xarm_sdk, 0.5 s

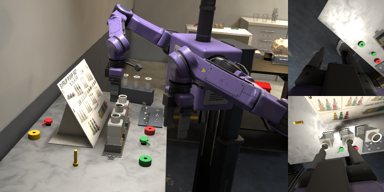R 406 -10 221, 0 0 -100, -36 -93 0, 74. L 309 391 262, 0 0 -100, 16 -99 0, 74. Base. Camera 706 1242 705, -30 -89 -35, -95 29 8
right.set_servo_cartesian([405.7, -10.0, 221.0, -179.8, -0.2, -21.1])
right.set_gripper_position(665)
left.set_servo_cartesian([309.4, 391.0, 261.7, 179.9, 0.0, 9.0])
left.set_gripper_position(665)
base.move(0.0, 0.0, 0.0)

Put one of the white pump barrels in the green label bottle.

right.set_servo_cartesian([365.9, -184.1, 230.9, -180.1, -0.1, -21.1])
left.set_servo_cartesian([309.5, 389.9, 262.2, 180.0, 0.0, 9.0])
